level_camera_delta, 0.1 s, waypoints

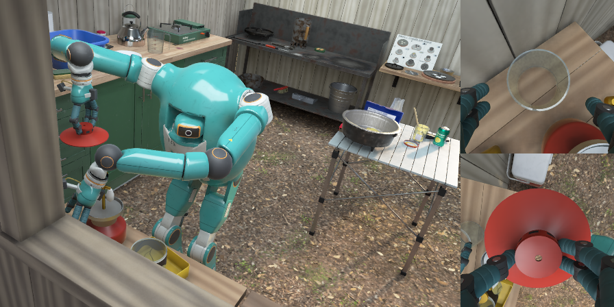R -396 590 1150, 0 100 1, 21 -1 98, 45, tips 0 -31 145, 12 31 146, -12 31 146. L -360 765 883, -45 88 -17, -35 0 94, 112, tips 0 66 146, 12 -63 147, -12 -64 147. Base. Camera 912, 6 48 88, 99 -13 0

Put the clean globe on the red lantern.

R500499500500499501486t500514497i500489498m500491498 L499502500499499501501t500500500i500500500m500500500 B500500500
